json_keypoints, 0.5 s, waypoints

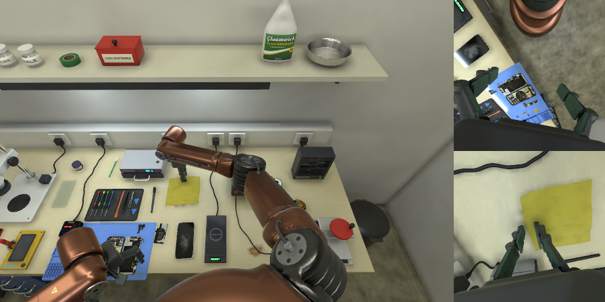R 683 -384 22, 0 0 -100, -75 66 0, 26. L 427 44 173, 0 0 -100, 0 100 0, 138. Camera 66 -55 990, 46 -46 -76, -71 -70 0
{"right": {"points": [683.4, -383.6, 142.5, 700.2, -398.7, 22.4, 666.0, -368.6, 22.5]}, "left": {"points": [427.1, 44.2, 292.8, 427.0, 123.2, 172.9, 427.1, -34.8, 172.8]}}

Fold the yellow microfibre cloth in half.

{"right": {"points": [680.1, -380.1, 140.0, 692.3, -390.9, 20.0, 667.8, -369.5, 20.0]}, "left": {"points": [426.9, 44.1, 292.9, 426.8, 123.2, 172.9, 426.9, -34.8, 172.9]}}
